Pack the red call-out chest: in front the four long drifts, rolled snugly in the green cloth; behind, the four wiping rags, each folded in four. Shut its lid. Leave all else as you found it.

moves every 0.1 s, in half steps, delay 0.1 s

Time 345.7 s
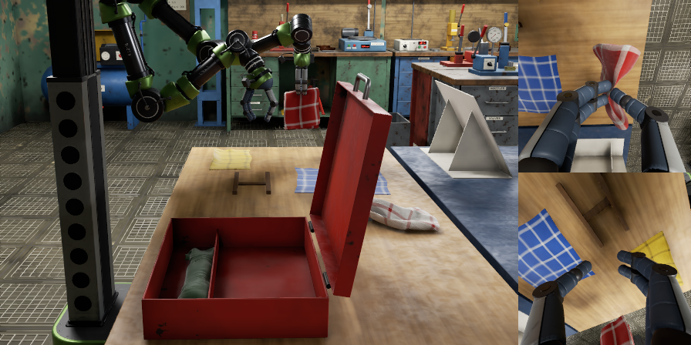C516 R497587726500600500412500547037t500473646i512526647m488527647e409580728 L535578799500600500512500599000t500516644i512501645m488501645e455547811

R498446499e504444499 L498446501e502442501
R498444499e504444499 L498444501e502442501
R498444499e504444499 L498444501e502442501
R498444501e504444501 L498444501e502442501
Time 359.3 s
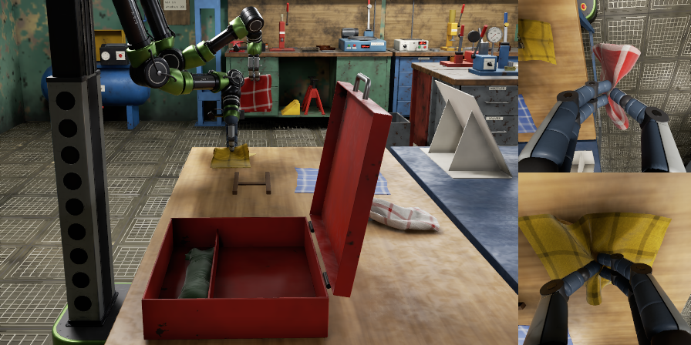C516 R472626785500600500496500600000t500485643i512498644m488498645e408556746 L492573856500600500513500599000t500516644i512501645m488501645e413556837

R501448498500494500500
R501450496500490500500
R504450495500484500500
R504448493500480500500
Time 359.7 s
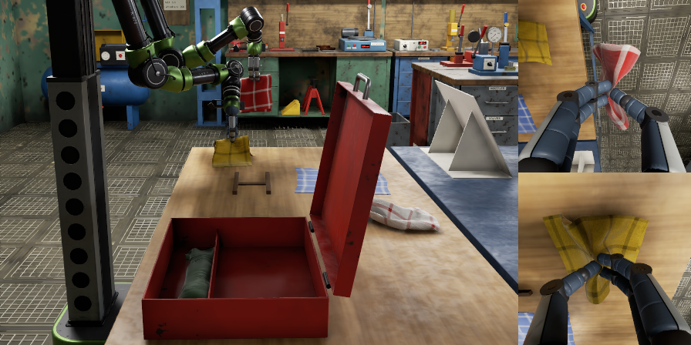C516 R473618785500600500492500600000t500485643i512498644m488498645e407556745 L492573856500600500513500599000t500516644i512501645m488501645e413556837

R505448491500476500500
R505448489500476500500
R505448489500476500500
R508448488500478500500
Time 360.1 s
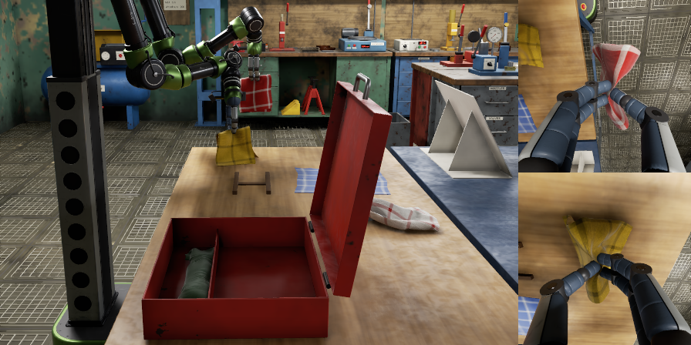C516 R474610783500600500480500598000t500485643i512498644m488498645e406557743 L492573856500600500513500599000t500516644i512501645m488501645e413556837

R508448488500478500500
R508450486500478500500
R506458485500482500500
R504466487498486499500
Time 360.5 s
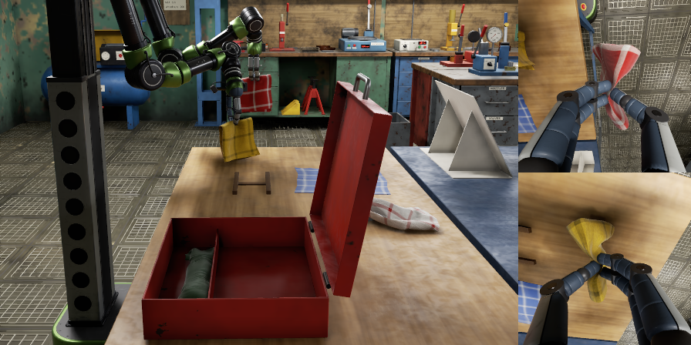C516 R475601782500600501468499595000t500485643i512498644m488498645e405557742 L492573856500600500513500599000t500516644i512501645m488501645e413556837

hold
R500490494500494500500
R499496498
hold
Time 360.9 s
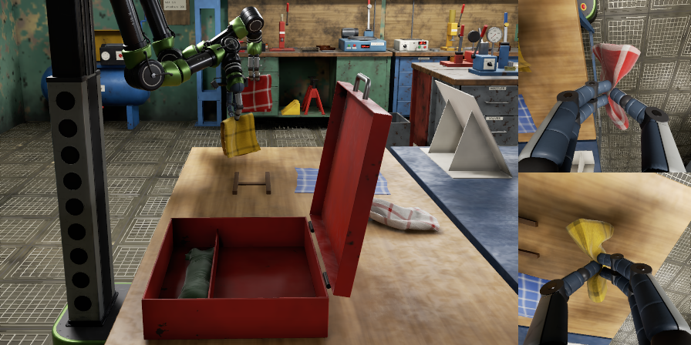C516 R476598780499600500463500593000t500485643i512498644m488498645e405557742 L492573856500600500513500599000t500516644i512501645m488501645e413556837

hold
hold
hold
hold
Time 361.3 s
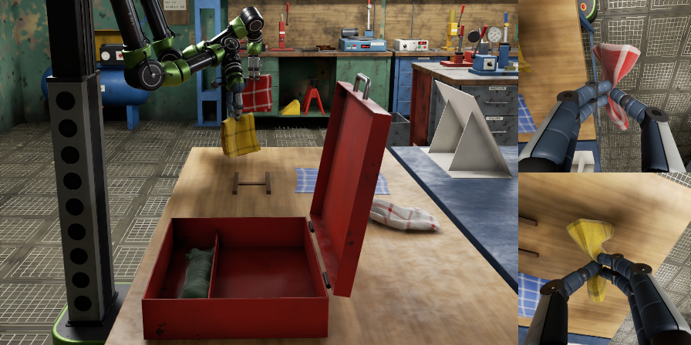C516 R476598780499600500462500593000t500485643i512498644m488498645e404557741 L492573856500600500513500599000t500516644i512501645m488501645e413556837

hold
hold
hold
hold
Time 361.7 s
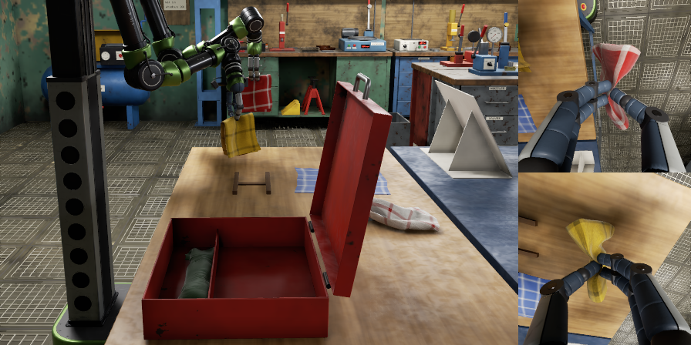C516 R476598780499600500462500593000t500485643i512498644m488498645e404557741 L492573856500600500513500599000t500516644i512501645m488501645e413556837

hold
R499496496
R502486486
R507474473
R513456452500498500500
R520442435500496500500
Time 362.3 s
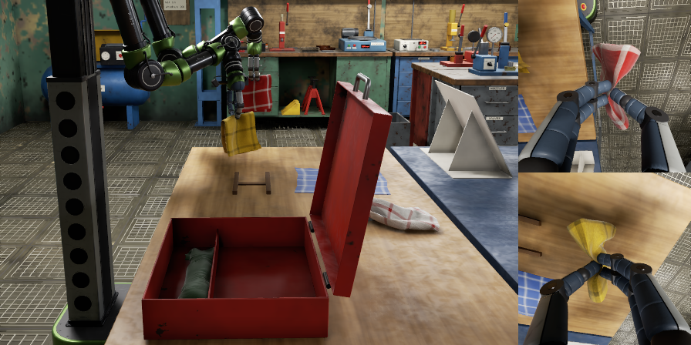C516 R477596778499600500462499593000t500485643i512498644m488498645e404557741 L492573856500600500513500599000t500516644i512501645m488501645e413556837

R524436422500494500500
R523438417498494499500
R522446413
R523454411
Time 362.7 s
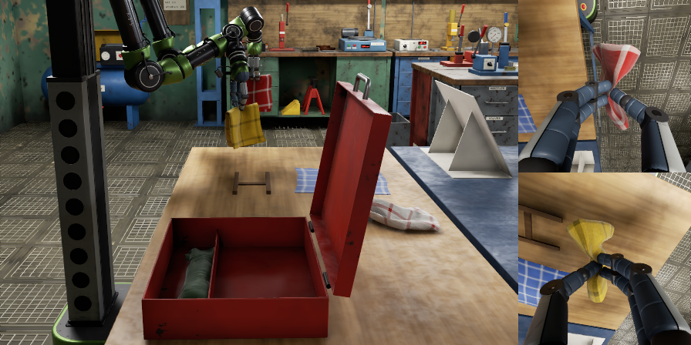C516 R481586766499600500460499591000t500485643i512498644m488498645e405558738 L492573856500600500513500599000t500516644i512501645m488501645e413556837

R523460409501504498500
R524466407501510498500
R522470405500514500500
R521472402498518499500
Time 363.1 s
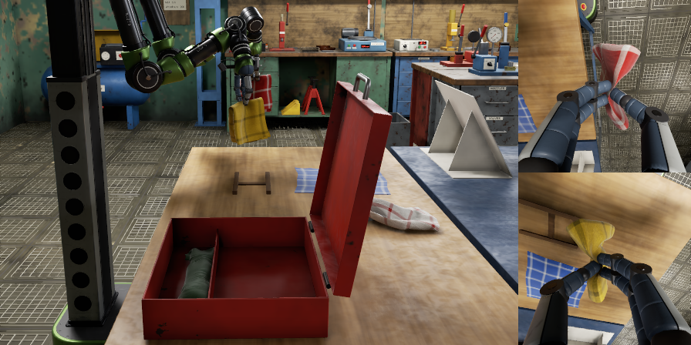C516 R485580751500600501462499592000t500485643i512498644m488498645e405558735 L492573856500600500513500599000t500516644i512501645m488501645e413556837

R522474400498518499500
R522476400498518499500
R520478398498518499500
R521480396498518499500
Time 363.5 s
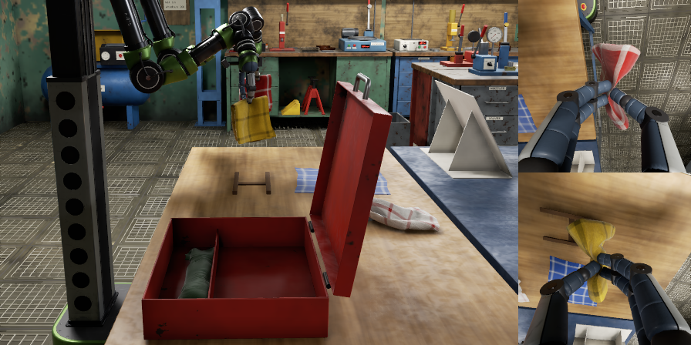C516 R489576735500600500471499596000t500485643i512498644m488498645e408557733 L492573856500600500513500599000t500516644i512501645m488501645e413556837

R519484393498518499500
R519488393500518500500
R516492407500516500500
R512494427500512500500
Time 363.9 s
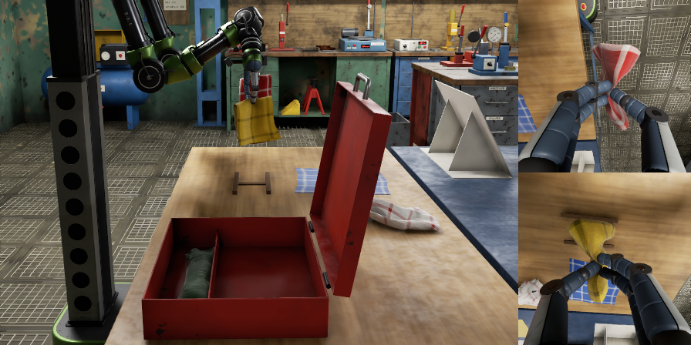C516 R492574718499600501481499598000t500485643i512498644m488498645e412557729 L492573856500600500513500599000t500516644i512501645m488501645e413556837

R507496454
hold
hold
hold
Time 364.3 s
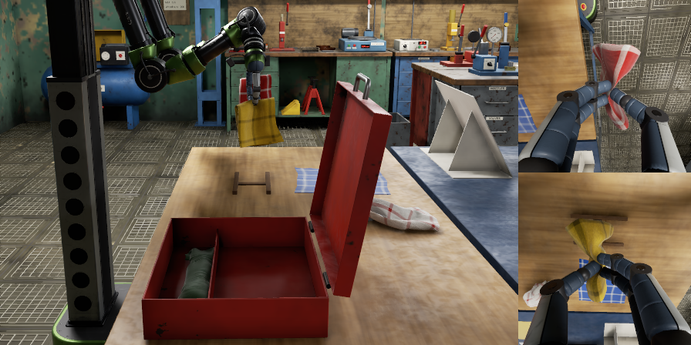C516 R494573711499600501485499599000t500485643i512498644m488498645e414556727 L492573856500600500513500599000t500516644i512501645m488501645e413556837

hold
hold
hold
hold
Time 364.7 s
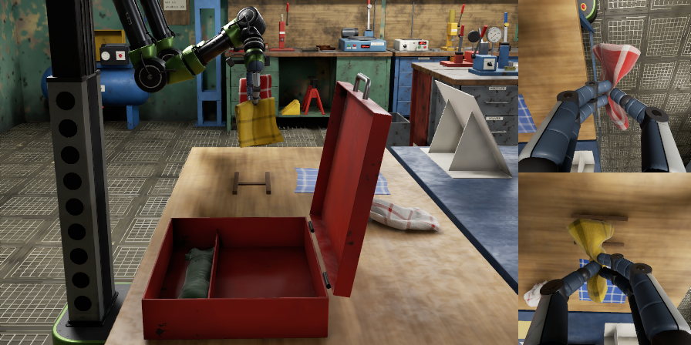C516 R494573711499600500485500599000t500485643i512498644m488498645e414556727 L492573856500600500513500599000t500516644i512501645m488501645e413556837

hold
hold
B500499500
B500496500
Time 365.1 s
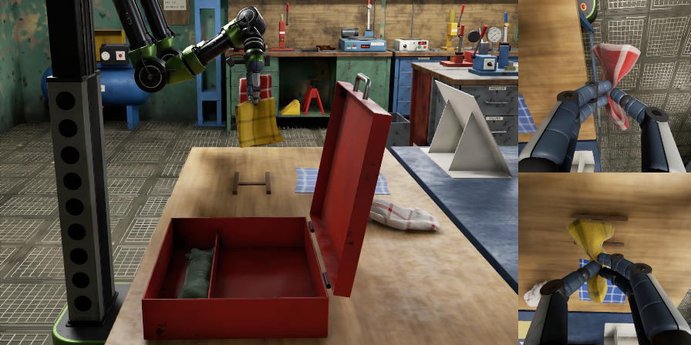C516 R494573711499600500485500599000t500485643i512498644m488498645e414556727 L492573856500600500513500599000t500516644i512501645m488501645e413556837

B500491500
L499498498 B500486500
L499498496501500498500 B500481500
B500477500
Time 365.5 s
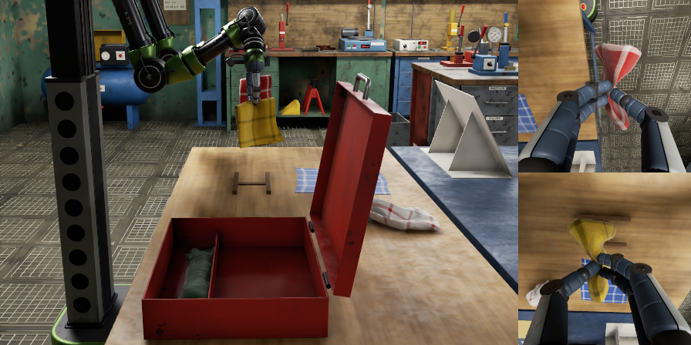C516 R494573707499600500485500599000t500485643i512498644m488498645e414556724 L492573852500600500513500599000t500516644i512501645m488501645e413556834

L497498495 B499473500
B499469500
B499465500
B500461500
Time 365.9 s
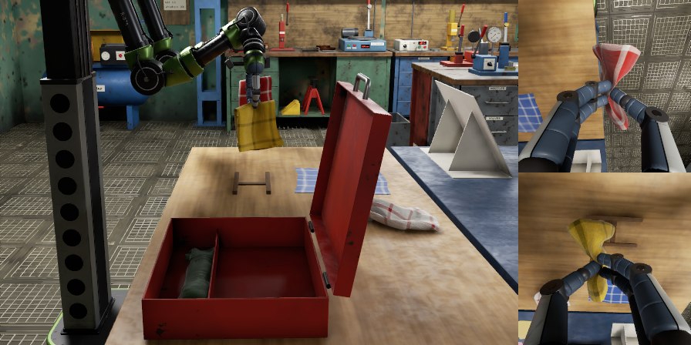C516 R494573695499600500485500599000t500485643i512498644m488498645e414556713 L492573840500600500513500599000t500516644i512501645m488501645e412556823

B500457500
B500453500
B499450500
B499446500
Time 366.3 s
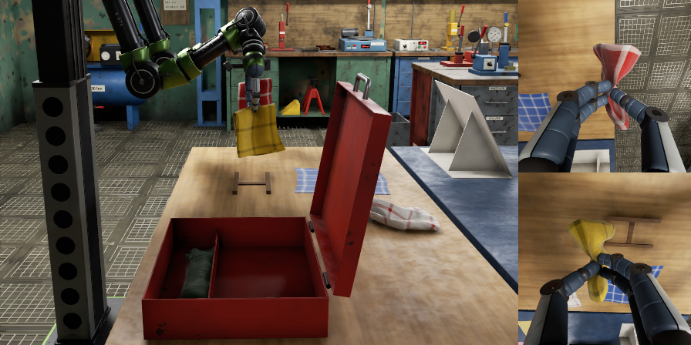C516 R494573677499600500485500599000t500485643i512498644m488498645e414556695 L492573822500600500513500599000t500516644i512501645m488501645e412556806

B499443500
B499440499
B499438499
B499436500
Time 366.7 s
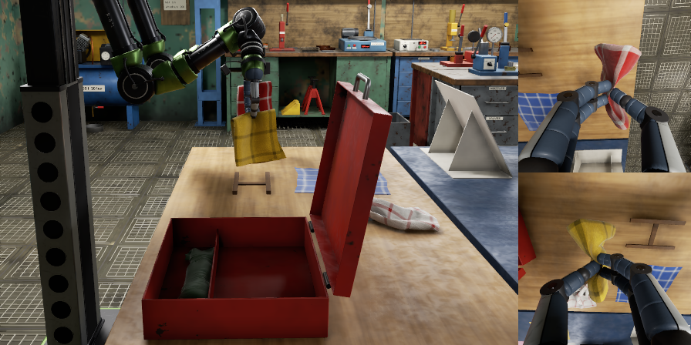C516 R493573653499600500485500599000t500485643i512498644m488498645e414556672 L492573797500600500513500599000t500516644i512501645m488501645e412556782

B500434500
B500431500
B499429500
B499428500
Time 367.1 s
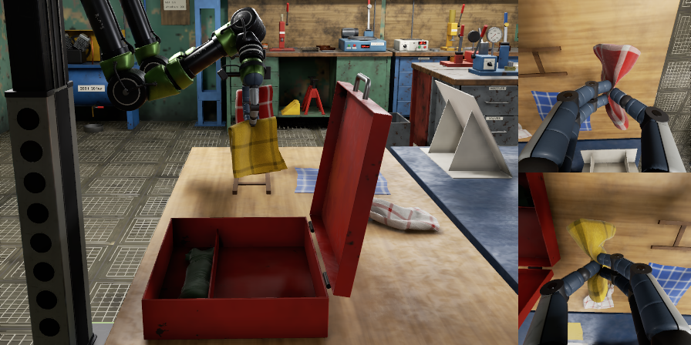C516 R493573625499600500485500599000t500485643i512498644m488498645e414556644 L492573770500600500513500599000t500516644i512501645m488501645e412556754

B499427500
B499426500
L498498499 B499426500
B499425499
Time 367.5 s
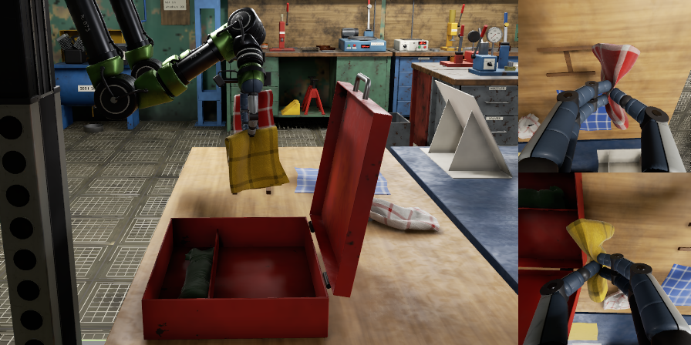C516 R493573594499600500485500599000t500485643i512498644m488498645e413556614 L492573739500600500513500599000t500516644i512501645m488501645e412556724

B499425499
B499425500
B499426500
B499426500
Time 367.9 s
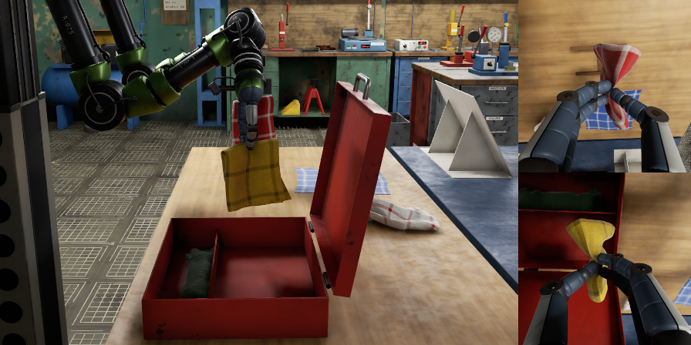C516 R493573562499600500485500599000t500485643i512498644m488498645e413556582 L492573707500600500514500599000t500516644i512501645m488501645e412556693

B499427500
B499429500
B499431500
B499432500
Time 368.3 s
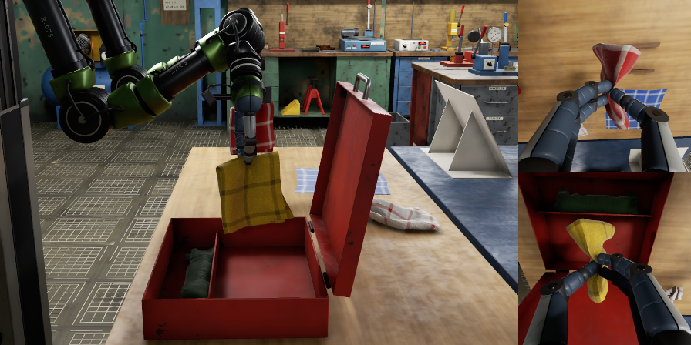C516 R492573532499600500485499599000t500485643i512498644m488498645e413556552 L492573677500600500514500599000t500516644i512501645m488501645e412556662

R498498501 B499434500
B499436499
B499439499
B500442500
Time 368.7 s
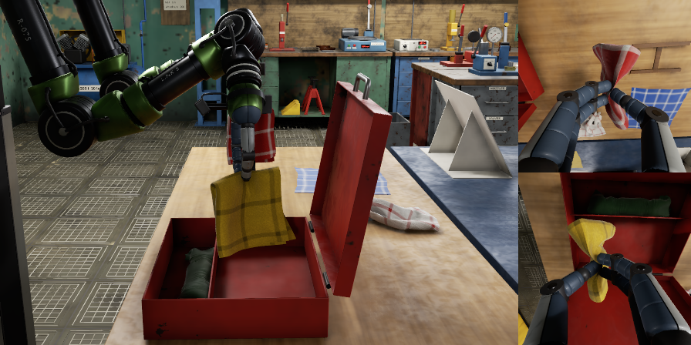C516 R492573504499600500485499599000t500485643i512498644m488498645e412556524 L491573649500600500514500599000t500516644i512501645m488501645e411556634

B500445500
B499448500
B499451500
B499455500
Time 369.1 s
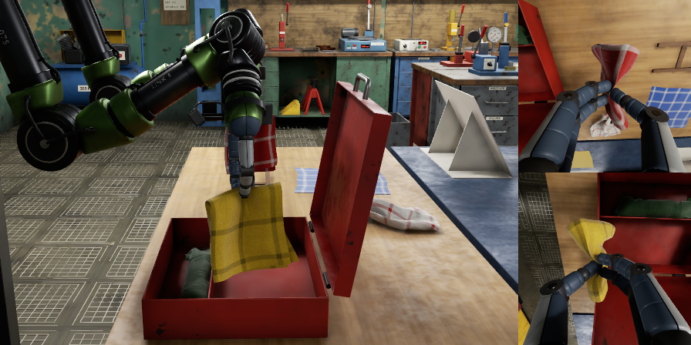C516 R492573481499600501485499599000t500485643i512498644m488498645e412556501 L491573626500600500514500599000t500516644i512501645m488501645e411556611

B500458500
B499462500
B500466500
B499471500
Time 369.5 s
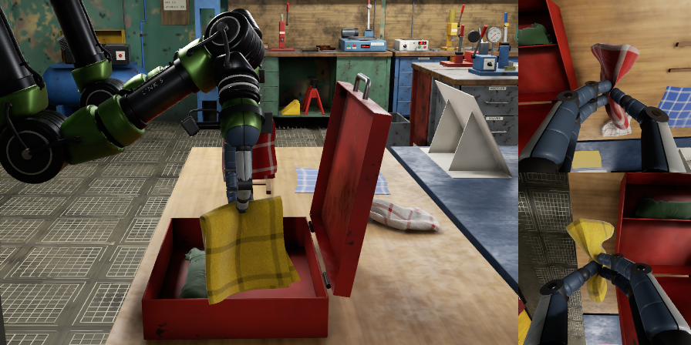C516 R492573464499600501485499599000t500485643i512498644m488498645e412556483 L491573609500600500514499599000t500516644i512501645m488501645e411556593

B500475500
B500479500
B500484500
B500488500
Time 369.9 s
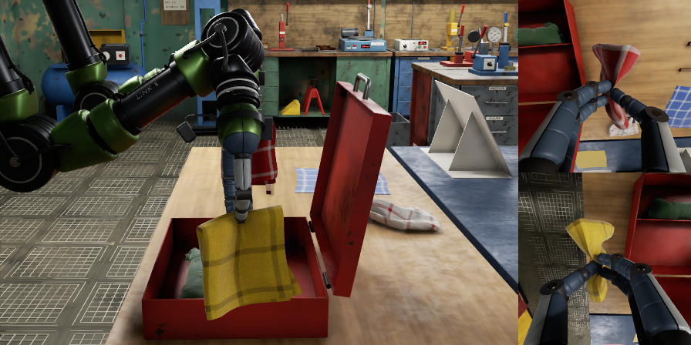C516 R492573454499600501485499599000t500485643i512498644m488498645e412556472 L491573599500600500514500599000t500516644i512501645m488501645e411556582

B500493500
hold
hold
hold
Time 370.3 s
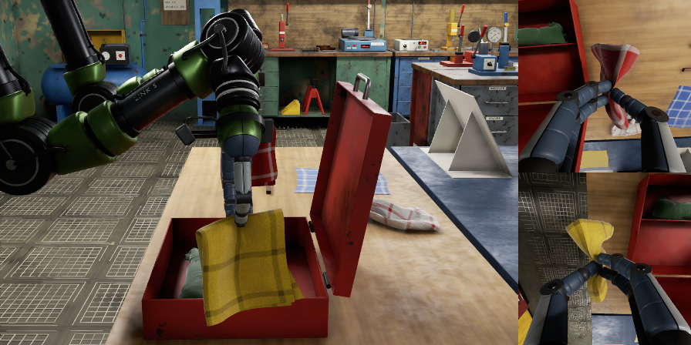C516 R492573452499600501485499599000t500485643i512498644m488498645e412556468 L491573597500600500514499599000t500516644i512501645m488501645e411556579

hold
hold
hold
hold
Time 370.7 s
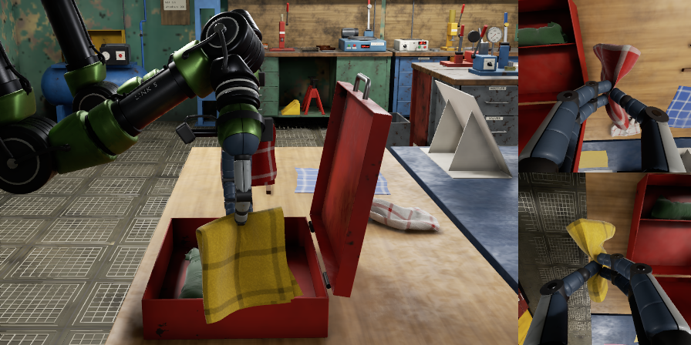C516 R492573452499600500485500599000t500485643i512498644m488498645e412556469 L491573597500600500514500599000t500516644i512501645m488501645e411556579

hold
hold
hold
hold
